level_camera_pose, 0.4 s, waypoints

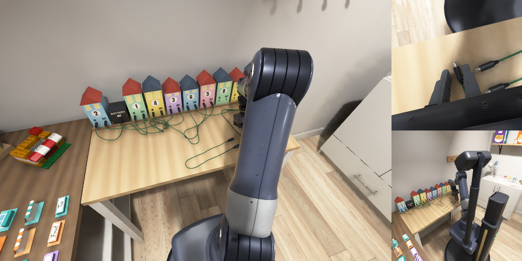R 226 569 466, 14 91 -40, -94 0 -34, 22. Base. Head -16 48. Camera 601, 0 74 67, 100 0 0
R556642367514591460406500466022 B500500500 E500500

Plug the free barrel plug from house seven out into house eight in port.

R556647367517591462409499458000
